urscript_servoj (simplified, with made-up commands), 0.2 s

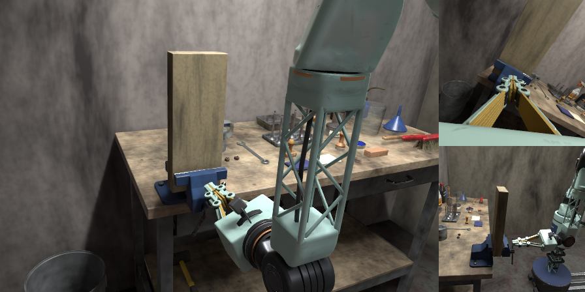R joints -57 58 123 57 -84 159, 700 511 103, 99 -1 -10, 3 -93 37, 0. Torso joints 174. Camera 46 811 511, 84 -40 -37, -41 -91 5
servoj([-0.9940, 1.0098, 2.1477, 0.9986, -1.4745, 2.7693])
rq_move(255)
set_torso([0.174])

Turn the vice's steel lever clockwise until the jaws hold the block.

servoj([-0.9652, 1.0265, 2.1925, 0.9622, -1.5098, 2.8193])
rq_move(254)
